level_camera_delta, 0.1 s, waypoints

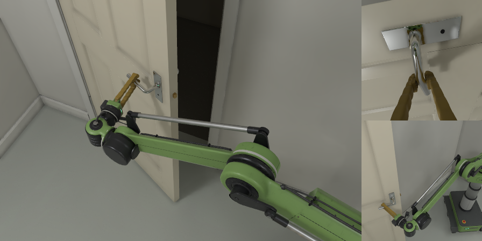R -173 985 880, 40 1 91, 2 100 -2, 13. Camera 2007, 0 82 58, 100 0 0

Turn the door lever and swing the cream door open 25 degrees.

R497501501503498502487
